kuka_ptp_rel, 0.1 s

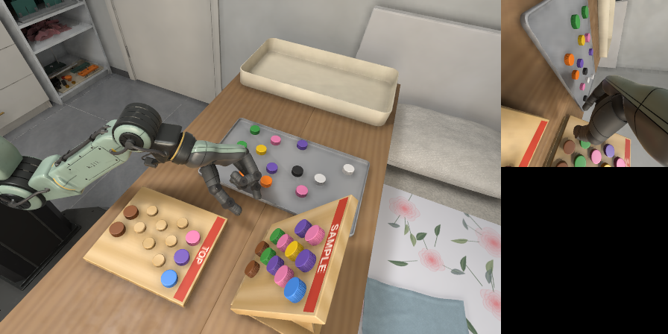R joints -23 11 117 -3 -69 -64, 655 202 79, 71 -33 -62, 39 92 -5, 24, tips 19 26 148, 19 86 150, 8 52 89, -13 48 79. Torso joints 492. Base. Camera 768 -104 574, -21 61 -76, 92 39 5

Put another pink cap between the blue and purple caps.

PTP_REL {A1 -0.91, A2 2.18, A3 -3.83, A4 -0.04, A5 2.03, A6 1.00}
GRIP(23.7)
